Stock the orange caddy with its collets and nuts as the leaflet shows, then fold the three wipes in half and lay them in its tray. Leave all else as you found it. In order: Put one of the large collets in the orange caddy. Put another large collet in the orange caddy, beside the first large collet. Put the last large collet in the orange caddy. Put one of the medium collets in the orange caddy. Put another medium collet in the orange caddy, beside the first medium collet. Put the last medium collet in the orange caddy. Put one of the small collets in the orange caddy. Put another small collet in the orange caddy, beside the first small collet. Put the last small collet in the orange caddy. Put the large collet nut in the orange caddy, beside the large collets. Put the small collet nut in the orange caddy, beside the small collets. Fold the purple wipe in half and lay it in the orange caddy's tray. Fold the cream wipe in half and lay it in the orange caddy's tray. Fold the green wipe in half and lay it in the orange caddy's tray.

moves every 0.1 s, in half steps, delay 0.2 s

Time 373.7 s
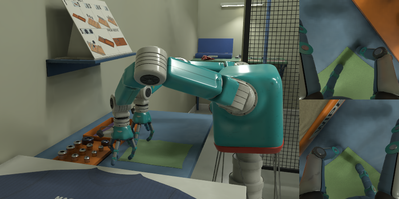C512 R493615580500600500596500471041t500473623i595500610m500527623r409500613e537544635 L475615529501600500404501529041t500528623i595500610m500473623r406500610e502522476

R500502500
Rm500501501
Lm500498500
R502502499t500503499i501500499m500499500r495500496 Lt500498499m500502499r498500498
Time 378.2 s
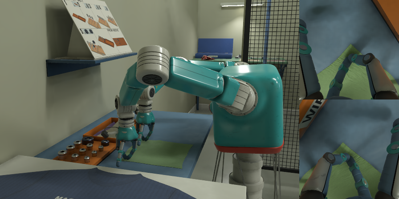C512 R497615579500600500596500471000t500492622i591500613m500500623r410500613e537543636 L479616528500600500404500529000t500507622i590500614m500499622r410500614e504522473

Ri495500503 Li494500504r506500503
Ri496500503r505500503 L499498498i494500503r506500503
R500498500i495500503r505500503 L499492498500498500500i496500502r505500502
R500494500i496500502r505500503 L499488498500496500500r505500502
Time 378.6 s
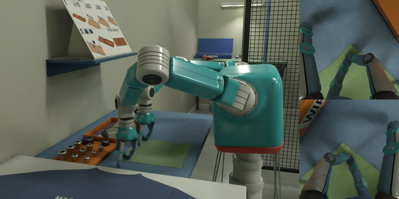C512 R497615579500600500596500471000t500492622i584500618m500500624r416500618e537543636 L479616528500600500404500529000t500507621i583500619m500499623r419500619e504522473

R500490500i499500500 L500484500i497500501
R503486501t500511493i501500499m500481486 L503484501t500490494m500518487r502500501
R502486499t500504496i505500497m500491492r496500498 L503486501t500497497i503500499m500508493r495500498
R500490500t500491500i510500493m500512499r488500492 L500490500t500510500i511500494m500489499r489500494
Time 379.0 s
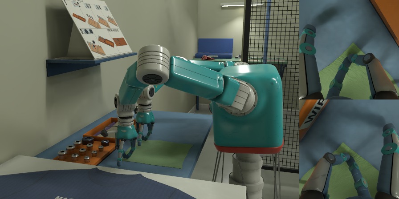C512 R496614579500600500596500471000t500492622i580500620m500500624r421500620e537543636 L479614528500600500404500527000t500507621i579500620m500499623r424500621e504521473

R500494500t500486501i511500492m500526500r487500491 L500494500t500515501i514500491m500475501r485500491
R498494501t500484502i511500492 L500494500t500517502i511500492m500475502
Rt500488501m500519501r492500493 Lt500513502i509500493m500481502r491500493
R497496499i504500497 L500496500t500506501i506500495r493500494
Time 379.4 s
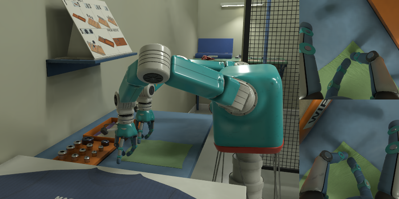C512 R496613579500600500596500471010t500485622i589500614m500508622r412500615e537542636 L479612528500600500404500527010t500515621i586500616m500491621r415500617e505520472

R496498500 L500498500r495500496
R497498502 L498498501i502500498m500499500
R497498502
R497498502 L500498500
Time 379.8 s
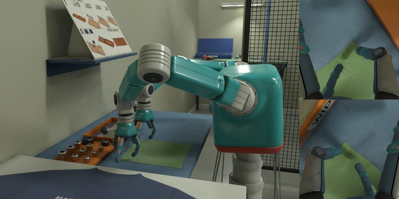C512 R495612579500600500596500471039t500473623i596500609m500526623r405500609e537542636 L478612528500600500404500527040t500527623i595500609m500473623r405500609e505520472

R498498501 L499498498
R497498499
R497498499
R498498501 L500498500
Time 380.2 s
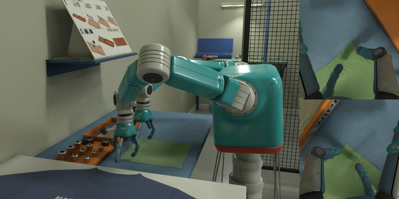C512 R494612579500600500596500471040t500473623i596500609m500527623r404500608e537542636 L478612528500600500404500527041t500527623i596500608m500473623r404500608e505520473

R498498501
R500500500 L500500500
R502502499 L500504500
R502504499 L502504499
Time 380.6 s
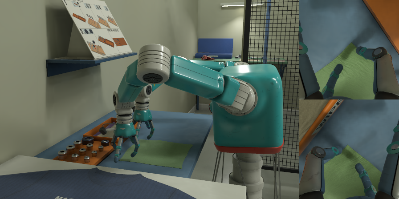C512 R493613580500600500596500471040t500473623i596500609m500527623r404500608e537542635 L477612528500600500404500527041t500527623i596500608m500473623r404500608e504521473

R500504500 L502504499
R503502501 L502504499
hold
R500498500
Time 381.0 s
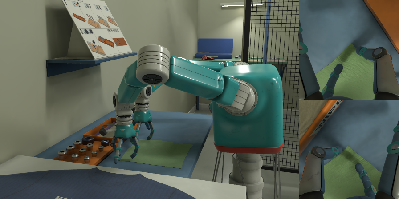C512 R493614580500600500596500471040t500473623i596500609m500527623r404500608e537543635 L477614528500600500404500528041t500527623i596500608m500473623r404500608e504521473

hold
hold
hold
hold
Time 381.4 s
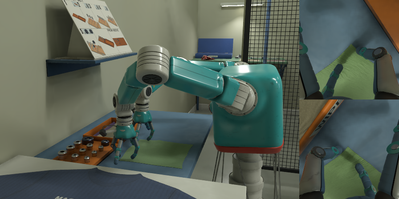C512 R493614580500600500596500471040t500473623i596500609m500527623r404500608e537543635 L477614528500600500404500528041t500527623i596500608m500473623r404500608e504521473

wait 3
R502498499 L500498500
R503502498 L497502502
R503504498 L497504502
R502504499 L498504501
R502504499 L500502500
R502504499 L503502501
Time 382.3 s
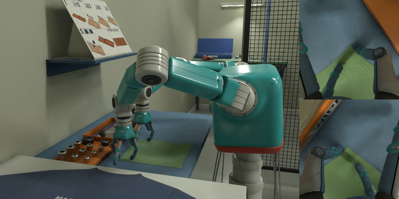C512 R494615579500600500596500471040t500473623i596500609m500527623r404500608e537544635 L476615528500600500404500527041t500527623i596500608m500473623r404500608e503522474

R500504500 L503504501
R500504500 L500504500
L500504500
Rm500501501
R500504500m500502501 Lm500499501
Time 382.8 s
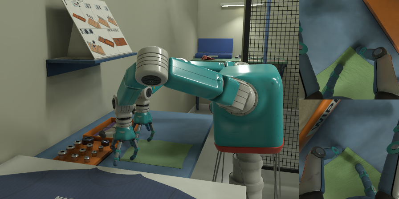C512 R494615579500600500596500471040t500473623i596500609m500526623r404500608e537544635 L477616528500600500404500528040t500527623i596500608m500473623r404500608e503523474

hold
L500502500
hold
R500504500t500502499m500499500 Lt500497499m500502500
R502504499t500505498i498500502m500493498r501500501 L503502501t500494498i498500502m500507498r503500503
Rt500500501i500500499m500500501r499500500 L504502500t500494498i496500503m500509498r505500504
R502502499t500502500i499500501m500496500r500500501 L504502500t500495498i495500504m500509497r505500504
R502502499t500500501i501500499m500504502 Lt500503501i502500499m500498501r498500498
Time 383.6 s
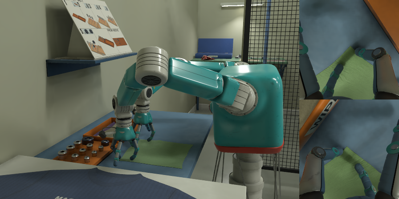C512 R494616579500600500596500471035t500476622i595500610m500525621r404500608e537544635 L477616528501600500404501528032t500522622i594500610m500476622r406500610e503523474

R504502500t500501500m500499501 L502500499t500500501i502500499m500501500r497500498
Rt500505499i499500500m500494499r502500502 L503500498t500496499i497500503m500505499r503500502
R504504500t500507498i496500503m500492498r505500504 L505502497
R504504500i494500504r507500505 L506504498i494500505m500505499r505500504
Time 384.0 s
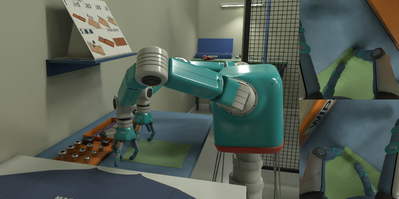C512 R495616579500600499596500471033t500477623i594500611m500523622r405500610e537544635 L477616528500600500404500528028t500521622i594500610m500480621r406500611e503522474

R502502499t500504498i496500503m500493498r506500505 L503502498t500497499i494500504m500504499r506500504
R502502499t500503499i498500502r505500504 L503502498t500498500i495500504
R504502500r506500504 L503502498r506500504
R503502501r504500503 L505502497t500498500i496500503m500503500r506500503
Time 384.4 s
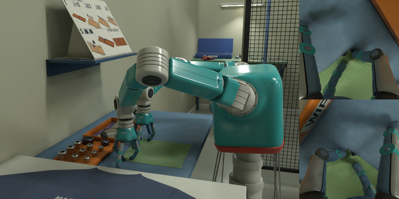C512 R496616579500600499596500471020t500483620i585500617m500517620r411500615e537544635 L478616528500600500404500528020t500517620i587500616m500483620r414500616e503523473

R503504501t500501500i499500500m500497500 Li497500502r506500503
Ri499500501r502500501 L506504498i499500500m500502500r506500503
Ri497500502r501500500 Lt500497500m500502500r505500502
R503504501t500502500i496500502 L505504497r504500502
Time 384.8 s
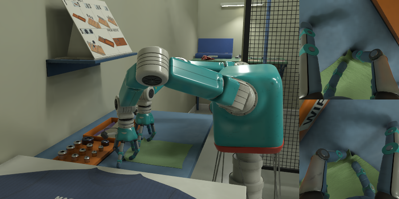C512 R496616579500600499596500471018t500484620i585500618m500516620r415500618e537544635 L478616528500600500404500528018t500517621i584500618m500485620r420500619e503522473

Ri499500501m500497500r502500501 Lt500496499m500502499
Ri499500500r505500503 Lm500503499
Rt500502500i499500500 Lr501500501
Rt500502500i499500500m500497500
Ri497500501 Lt500497500
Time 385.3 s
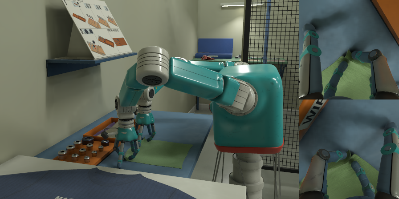C512 R496616579500600499596500471016t500485620i583500619m500515620r418500619e537544635 L478616528499600501404499528015t500515621i581500620m500487619r424500621e504522473

Rt500502500i496500502m500497499
Ri496500502m500496499 Lt500498500m500501500
Rt500502500i496500502 Lm500500501
Rt500503499m500494498 L508502497t500497499m500503499
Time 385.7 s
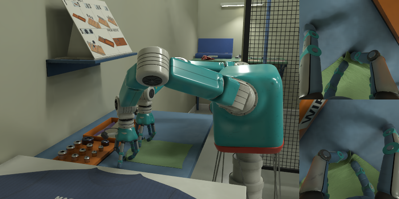C512 R496616578500600499596500471013t500487620i579500620m500514620r421500621e537544636 L479616528500600501404499527011t500513620i581500620m500489619r424500622e504523473

R506504501t500503499m500494498 L512502497t500495498m500505498
R507502500t500503499 L511502495t500496499
R509502499t500503499m500497499 L510502496
Rm500497499r501500500 L510502496t500498500m500502500
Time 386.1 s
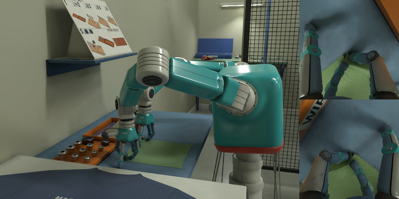C512 R496616579500600499596500471006t500489620i576500622m500509618r421500621e537544636 L479617528500600501404500527005t500510620i581500620m500491618r423500621e504522472

R508504497t500502500 L510502496m500502500
Rt500502500 L510502496t500498499m500503499
R509502499m500498500r503500501 Lt500497499m500503499
R511504498t500503499m500497499r504500502 L508502495m500503499
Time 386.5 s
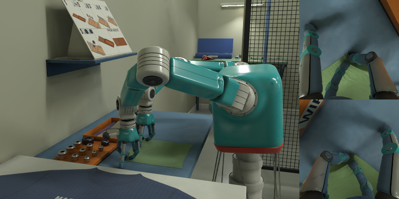C512 R497616579499600500596500471001t500491619i576500622m500506618r420500620e537544636 L480617527500600501404500527001t500508620i581500620m500493618r423500621e504522472

Rr504500502
R508504497t500504499m500497499 L507504496t500496499m500504499
hold
Rm500496499 Lm500504498
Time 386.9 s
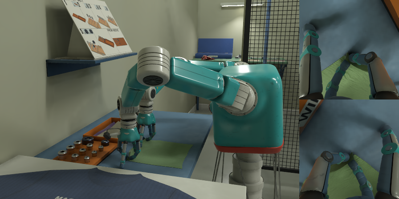C512 R497616578499600500596501471001t500491620i576500622m500506618r422500621e537543636 L481617527500600501404500527001t500508620i581500620m500494618r423500621e504522472

R506504498m500496498 L507504496t500495498m500505498
Rt500505498
R506504498m500495498 L505502497
hold
R506502498 L505504497
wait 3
Rt500507497m500493496 L505502497t500493497m500508496
Rt500509495m500490493 Lt500491495m500511493
R506498498t500510495m500489493 L505498497t500490495
R506496498 L505496497m500511493
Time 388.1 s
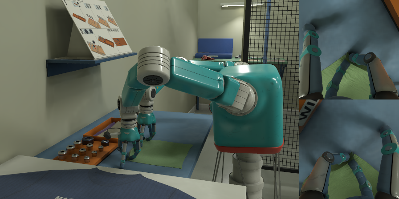C512 R498616578499600499596501471001t500492621i576500622m500506619r423500621e537543636 L481616527500600501404500528000t500508621i581500620m500494620r424500622e504522472

R504492500 L503492498
R503486501m500488493 L502486499m500512493
R500482500 L502482499t500490494
R500480500 L503480501
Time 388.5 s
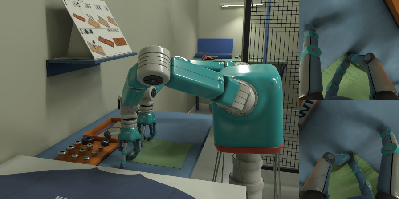C512 R498615578500600500596500471000t500493621i575500622m500506619r424500622e537543636 L481615527500600500404500528000t500507621i581500620m500494620r424500622e505522471

R502478499t500510494 L503478501501500502500
R502478499501500502500 L502476499
R502474499 L502474499499500503500
R502472499500500504500 L502474499500500504500
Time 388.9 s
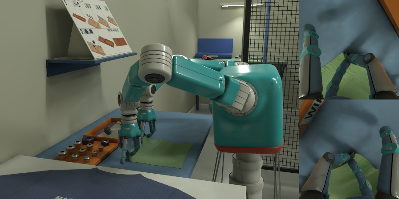C512 R498611578500600500596500471000t500493621i575500622m500506620r425500622e538541637 L482611527500600501404500528000t500507621i581500620m500494620r424500622e506520470

R503470501502500506500 L502470499500500504500
R503468501502500506500 L502468499502500506500
R502464499502500506500 L502464499503500508500
R502462499503500508500 L502462499503500508500
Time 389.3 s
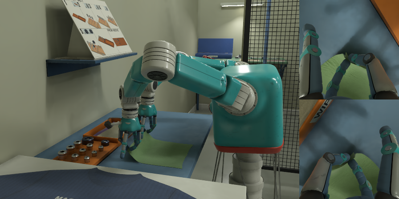C512 R498606578496600501596504471000t500493621i575500622m500506620r425500622e538537637 L482606527497600501404497528000t500507621i581500620m500494620r424500622e508518468

R503462501503500508500 L504462502503500508500
R503460505503500508500 L503460505503500508500
R503460508504500510500 L502460506501500509500
R503462508502500511500 L503462508502500511500e514482496
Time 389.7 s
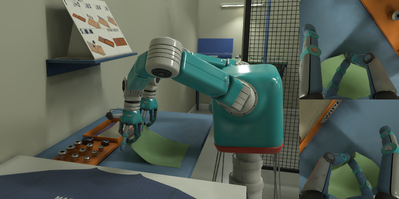C512 R498597579490599503595510471000t500493621i575500622m500506620r425500622e540529639 L482597527490599503404489527000t500507621i581500620m500494620r424500622e512515464

R505462511503500512500 L505462511503500512500e515480498
R504464514503500512500m500487492 L504464514503500512500
R505464516505500511500 L505464516505500511500
R505464516505500511500 L504464517505500511500
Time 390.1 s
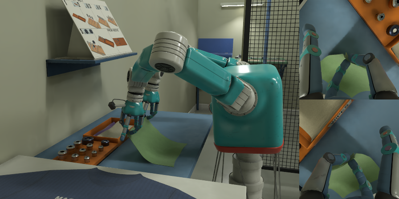C512 R499590581482598505594518472000t500493621i575500622m500506620r425500622e541524641 L482590529483598505406482527000t500507621i581500620m500494620r424500622e515512464

R505464518503500512500 L505464518503500512500
R505466518503500512500 L506466517503500512500
R505466518504500514500 L506466517504502514500
R505464516504500514500 L505466516504502514500
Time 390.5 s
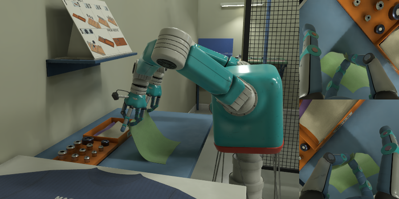C512 R499583585474596507592528472000t500493621i575500622m500506620r425500622e544518644 L482583533474596508408473526000t500507621i581500620m500494620r424500622e517509463

R505464516504500514500 L505464518504500514500
R506466517503500512500 L505466518504500514500
R505466518504500514500 L505466518504500514500
R505466518504500514500 L505466518503500512500e508480509
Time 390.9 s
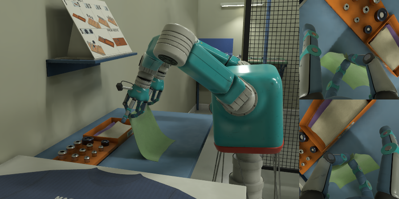C512 R500575589464593510589538473000t500493621i575500622m500506620r425500622e548512647 L483576537464593511411462526000t500507621i581500620m500494620r424500622e518507464

R505466518506502513500 L505466518503500512500
R504466521505502511500 L503466519504500514500
R503466519503500512500 L501466521504502514500
R503468519504500514500 L501468521503502512500
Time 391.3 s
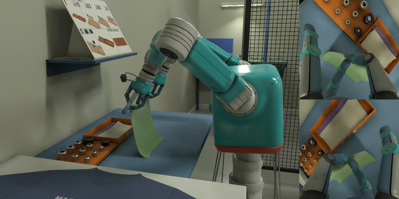C512 R500568593455588514584547474000t500494621i575500622m500506620r425500622e552507650 L483568542455588514415453525000t500507621i581500620m500494620r424500622e520503465

R502468522504500514500 L502468522503500512500
R501468523505500511500 L502468522503500512500
R501468523504500510500 L501468523503500512500
R501470523503502512500 L500468522505500511500
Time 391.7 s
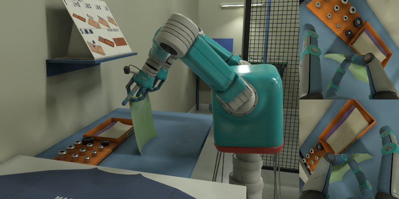C512 R500562598446583516579556476000t500494621i575500622m500506620r425500622e556503654 L483562546447583516420444524000t500507621i581500620m500494620r424500622e521500468

R502470522503502512500 L501470523505500511500
R501468523504500510500 L501470523504500510500
R499470524503500508500 L496470524501502509500e506482520
R494472525503500508500 L494472525503502508500
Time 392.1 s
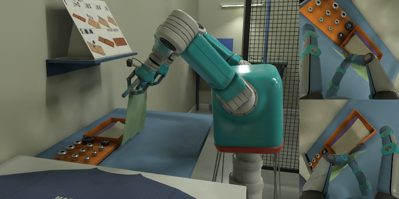C512 R500555603440577519574563477000t500494621i575500622m500506620r425500622e560500658 L483555552440578519426437522000t500507621i581500620m500494620r424500622e521498471

R490476525503500508500 L490476525503500508500
R486480526503500508500e513494513 L486480526503500508500
R480486525502500506500 L478486526502500506500
R476490522502500506500 L476490525502502506500
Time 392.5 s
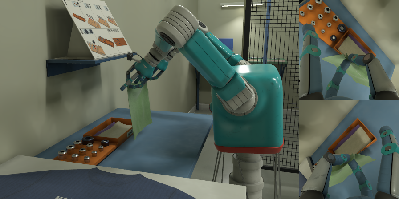C512 R498550609435574520570568478000t500494621i575500622m500506620r425500622e563498662 L480550557436574520429433522000t500507621i581500620m500495620r424500622e521494476

R473496522 L473494522
R473496522501502502500 L472496520502500503500
R475496521 L474496519
R476496518 L477498519
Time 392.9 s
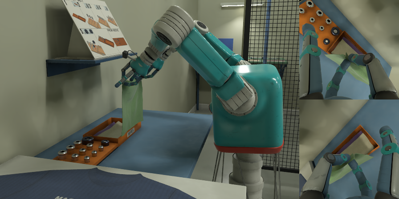C512 R492549615433571521568570478000t500494621i575500622m500506620r425500622e564500665 L474548563433571521432430521000t500507621i581500620m500495620r424500622e519494482

R479498516501500502500 L479498516
R481498515 L481498515
R484498512 L483496514
R484496512 L484496512e497498514
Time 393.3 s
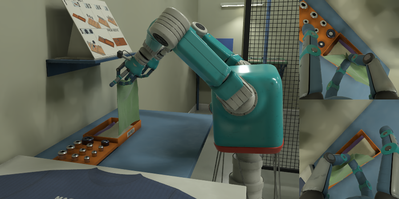C512 R487549618433571522567571479000t500494621i575500622m500506620r425500622e563501666 L469549567433571522432429521000t500507621i581500620m500495620r424500622e517495485

R486496511 L486496511
R489498509 L489496509
R491498508 L490498506
R493498507 L492498505500502500500
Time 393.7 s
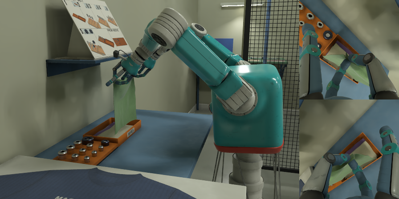C512 R483549621432571521567571478000t500494621i575500622m500506620r425500622e562503667 L465548570433571521432429521000t500507621i581500620m500495620r424500622e515495489

R494496506 L494496506
R497496502 L496496505
R498496501
L500498500
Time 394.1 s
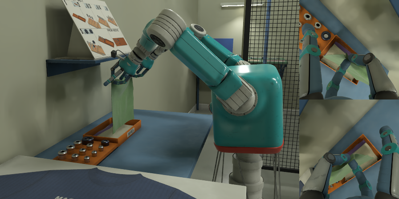C512 R481549622432571522567571479000t500494621i575500622m500506620r425500622e562503667 L463548571433571522433429522000t500507621i582500620m500495620r424500622e515496490

hold
hold
hold
L502496499
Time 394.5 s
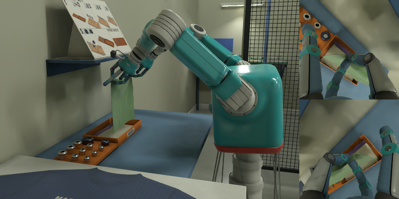C512 R481549622432571521567571479000t500494621i575500622m500506620r425500622e562504667 L463549571433571522433429522000t500507621i582500620m500495620r424500622e514496490

hold
R500498500
L502498499
R503500501 L500500500
R503504501 L501504502
R501506502 L502506503
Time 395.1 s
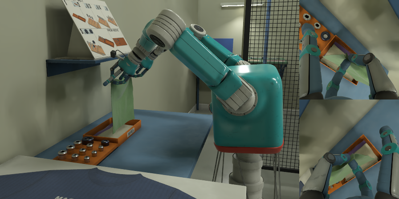C512 R481549622432570521567571479000t500494621i575500622m500506620r425500622e562504667 L463549571433571522433429522000t500507621i582500620m500495620r424500622e514496490

R501508502 L502510503
R502512503 L502512503
R502516506 L502514503
R500518507e499504503 L500518504
